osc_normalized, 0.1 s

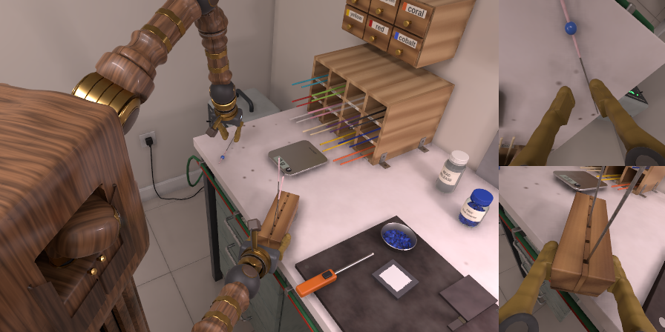R 353 335 29, 8 92 -38, 100 -9 0, 60. L 130 679 51, 0 30 -95, -100 1 1, 22. Camera 459 -256 779, -21 73 -66, 96 28 1

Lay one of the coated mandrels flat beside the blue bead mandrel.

[0.000, 0.000, 0.000, 0.000, 0.000, 0.000, -0.01, 0.077, -0.083, 0.024, -0.119, 0.012, -0.002, 0.56]
